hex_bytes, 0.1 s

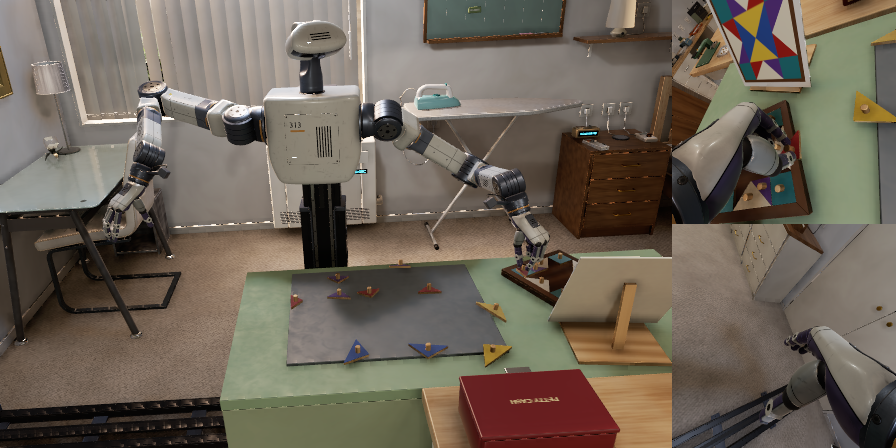R -619 663 1454, 0 100 0, -67 0 -74, 96, tips 15 -12 123, 21 106 124, 4 106 125, -13 107 122, -28 104 102. L 479 750 1323, -10 100 -1, -63 -6 78, 2, tips 15 -34 125, 16 -58 126, 6 -44 71, -10 -40 63, -21 -39 57. Base. Camera 1684, -2 42 91, 100 4 0

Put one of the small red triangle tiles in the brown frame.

80080080080080080000080080080080080080080080080080080080080080080076B7007F182C7DC79DFF2800800800800800800800800800800800800800800800800800800
